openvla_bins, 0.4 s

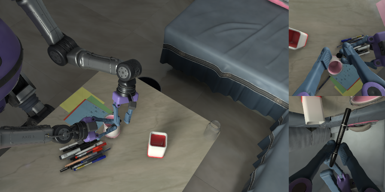R -127 116 1175, 81 -10 58, -28 -93 24, 8. L -85 93 1126, -15 87 46, -82 15 -55, 26. Camera 1194, 8 -61 -79

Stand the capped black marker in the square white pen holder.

128 128 128 128 128 128 0 121 129 137 120 121 124 66
